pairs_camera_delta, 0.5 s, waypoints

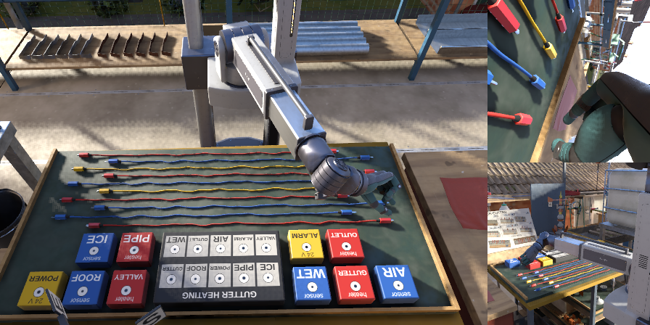R 380 113 895, 66 73 18, 52 -62 58, 8, tips 15 29 122, 15 66 123, 6 36 87, -8 32 78, -18 32 71. Base. Camera 849, 0 -64 -77

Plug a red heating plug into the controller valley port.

position x=+1 y=+42 z=+41 rotation rx=-0.1 ry=-1.9 rz=-3.1 grip=+1 thumb thumb_x=+0 thumb_y=+0 thumb_z=+0 index index_x=+0 index_y=+1 index_z=+0 middle middle_x=-1 middle_y=+0 middle_z=+0 ring ring_x=+0 ring_y=+0 ring_z=-1 little little_x=+1 little_y=+0 little_z=+0 | base forward=+0 left=+0 turn_left=+0.0
